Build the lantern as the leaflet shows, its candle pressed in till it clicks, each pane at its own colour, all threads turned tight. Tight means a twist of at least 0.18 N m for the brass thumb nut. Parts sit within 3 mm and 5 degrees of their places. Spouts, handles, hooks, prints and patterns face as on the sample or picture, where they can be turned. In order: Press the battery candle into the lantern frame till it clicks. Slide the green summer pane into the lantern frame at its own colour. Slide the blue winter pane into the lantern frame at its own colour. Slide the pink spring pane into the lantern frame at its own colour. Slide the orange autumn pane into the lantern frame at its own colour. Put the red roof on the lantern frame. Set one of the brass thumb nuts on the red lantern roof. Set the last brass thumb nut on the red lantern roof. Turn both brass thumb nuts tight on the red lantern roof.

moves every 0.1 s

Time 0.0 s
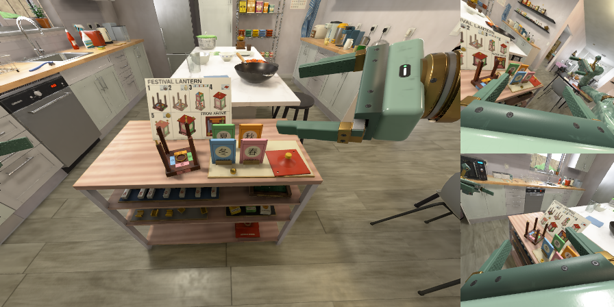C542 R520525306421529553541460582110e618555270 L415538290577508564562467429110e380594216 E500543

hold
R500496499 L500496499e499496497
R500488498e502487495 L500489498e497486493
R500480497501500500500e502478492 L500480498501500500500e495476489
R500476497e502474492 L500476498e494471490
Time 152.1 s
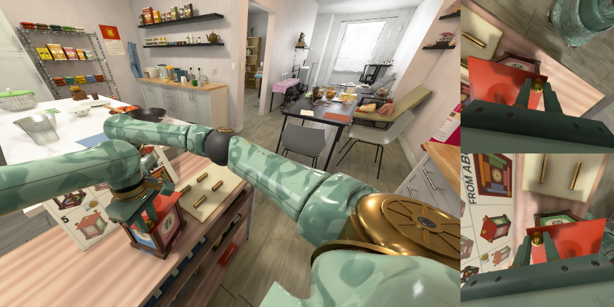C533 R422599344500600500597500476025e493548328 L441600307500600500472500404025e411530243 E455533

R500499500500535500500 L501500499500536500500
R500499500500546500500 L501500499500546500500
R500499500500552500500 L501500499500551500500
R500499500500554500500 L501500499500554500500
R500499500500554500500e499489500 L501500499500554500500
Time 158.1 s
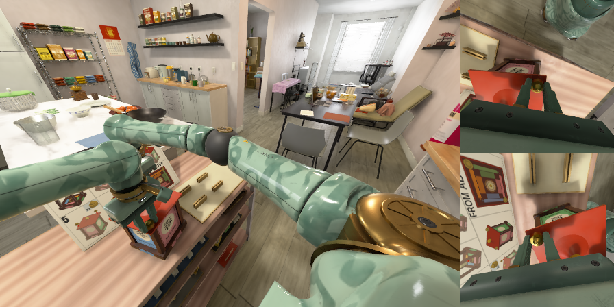C533 R422600344500600500588500453025e493548328 L441600307500600500449500414023e410533243 E455533

R500500500500551500500 L500500500500552500500
R500500500500554499500 L501500500500553500500
R500499500500554499500e499489499 L501500500499553500500
R500499500500554500500 L501501499499554500500
R500499500500553500500 L501501499500554500500
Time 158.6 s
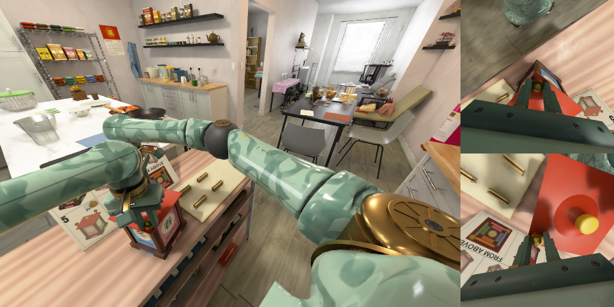C533 R422599343500600500511500401025e493543328 L441600307500600500400500493023e409541243 E455533

R500499500500553500500 L501501499500553500500
R500499500500554500500 L501501499500553500500
R500499500500554500500 L501501499500554500500
R499499500500554500500e499490497 L501501499500554500500
R499499500501554500500 L501501499500554500500
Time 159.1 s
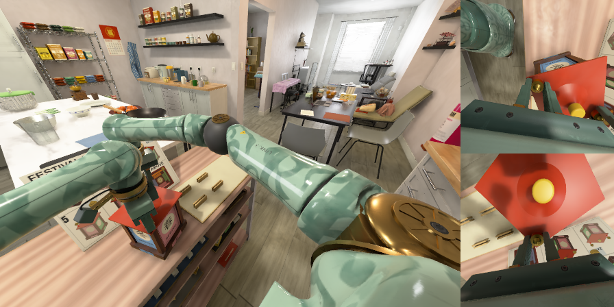C533 R422600343500600500430500428025e492539327 L441600308500600500432500573023e409549243 E455533

R499499500501553500500 L502501499500554500500
R500499500501553500500 L502501498500554500500
R500499500501554500500 L502501498500554500500
R500499501501554500500e498489497 L502501498500553500500e506518501
R499498501501549500500 L502501498500549500500
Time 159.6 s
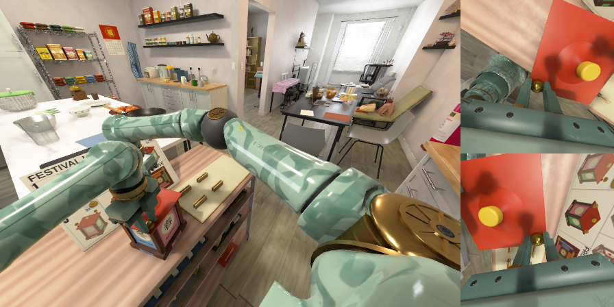C533 R422600343500600500402500518025e491535326 L441600308500600500523500597023e410557243 E455533

R499498499500542501500 L502501498500543500500
R498498499500529501500 L502501498500531500500
R498498499500515501500 L501501498500516500500
L501501499
hold
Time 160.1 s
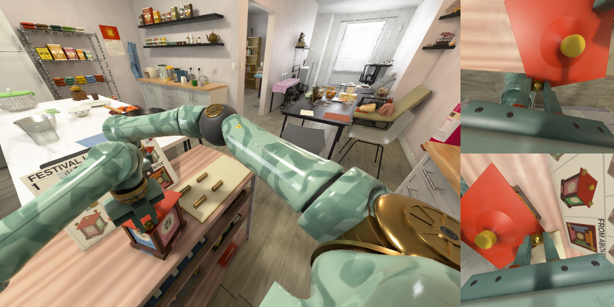C533 R422600344501600500425501566024e491533326 L441600307500600501569500572024e411561243 E455533

hold
R498498499500511501500
R498498499500520501500
R497498500500516501500
hold
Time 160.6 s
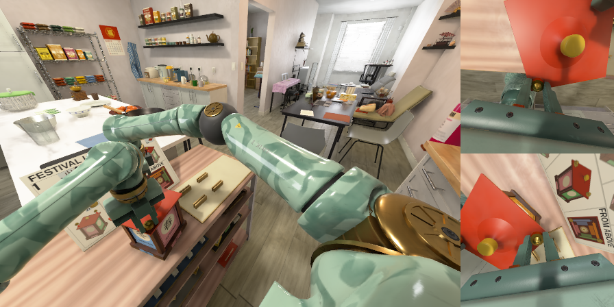C533 R422600344500600500438501578024e491533326 L441600308500600501569500572024e411561243 E455533

hold
R498498500500501501521 L501501500499501500520
hold
hold
R500499499501501500500
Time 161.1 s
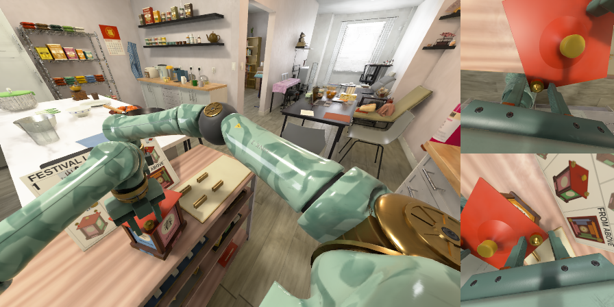C533 R422600344500600500439500579045e491532325 L441600308500600500570501572044e412561244 E455533

R500498499
R500496499500500500500 L501497499
R500493500 L500492499
R501486500 L500485499
R501479499 L501479499
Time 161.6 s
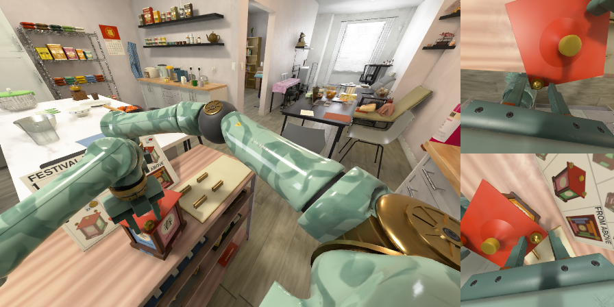C533 R422598344500600500439500579045e491531325 L441598307499600500570501571044e412558244 E455533

R503473500 L501473497
R507470501500500500508 L501470493500500500509
R516470503e517477506 L502470483
R525471506500500500510 L503472474500500499518
R533474508 L504474467
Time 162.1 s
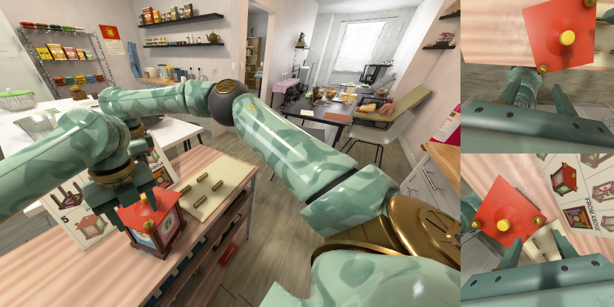C533 R426583345500600500439500579063e498521327 L442584302499600500570500571062e406546241 E455533

R536477509500500500506 L504477464500500500506
R533481508 L504482466
R526485506 L503486472e488488487
R518491504499500499500 L502490481
R511495502 L501494489
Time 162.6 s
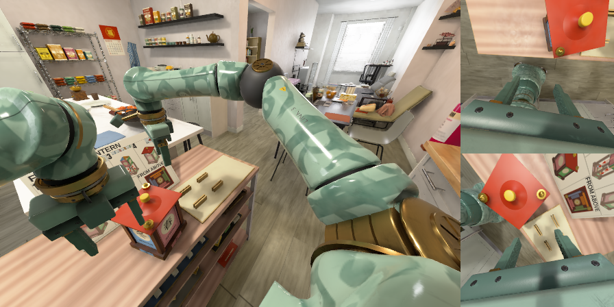C533 R443573349499600500439500579069e513514333 L443573286499600501570500571068e398538233 E455533

R505497501 L501497495
L501499498499500500503
hold
hold
hold
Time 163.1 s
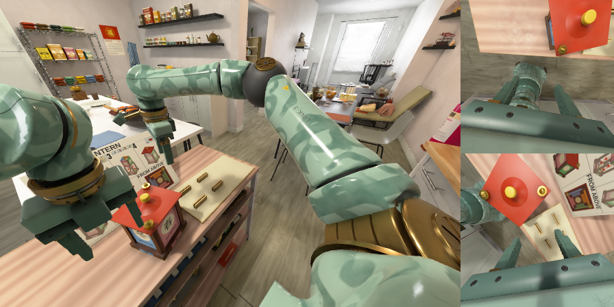C533 R444572349500600500439500579069e514513333 L444573284500600500570500571071e398537233 E455533

hold
hold
hold
hold
hold
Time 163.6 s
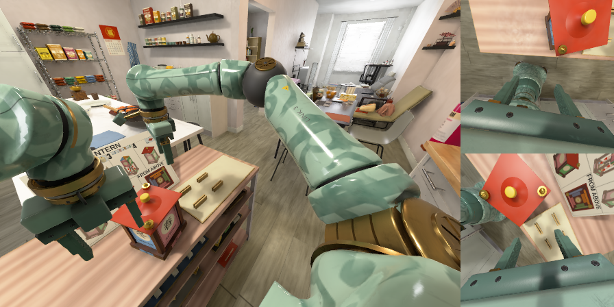C533 R444572349500600500439500579069e514513333 L444573284500600500570500571071e398537233 E455533

done
